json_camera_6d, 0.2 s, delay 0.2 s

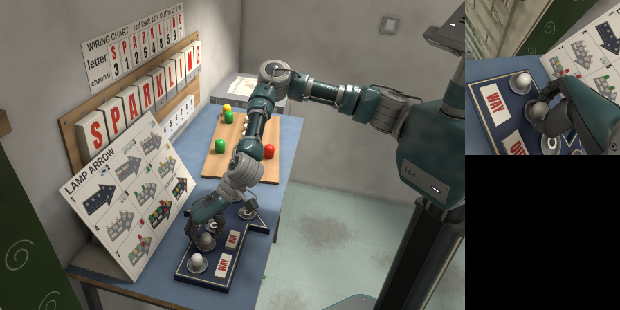R -69 222 928, -3 83 55, -95 14 -27, 34, tips 15 22 124, 24 71 125, 6 72 125, -10 41 64, -21 39 59. Base. Camera 758, 3 -83 -55
{"arm": {"position": [-0.069, 0.222, 0.928], "rotation": [0.301, 0.536, -0.789, -0.953, 0.141, -0.268], "gripper": 0.034, "thumb": [0.015, 0.022, 0.124], "index": [0.024, 0.071, 0.125], "middle": [0.006, 0.072, 0.125], "ring": [-0.010, 0.041, 0.064], "little": [-0.021, 0.039, 0.059]}, "base": [0.000, 0.000, 0.000]}

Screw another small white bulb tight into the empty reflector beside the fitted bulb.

{"arm": {"position": [-0.070, 0.220, 0.930], "rotation": [0.772, 0.371, -0.515, -0.634, 0.406, -0.658], "gripper": 0.035, "thumb": [0.015, 0.022, 0.124], "index": [0.024, 0.071, 0.125], "middle": [0.006, 0.072, 0.124], "ring": [-0.010, 0.040, 0.065], "little": [-0.021, 0.039, 0.059]}, "base": [0.000, 0.000, 0.000]}
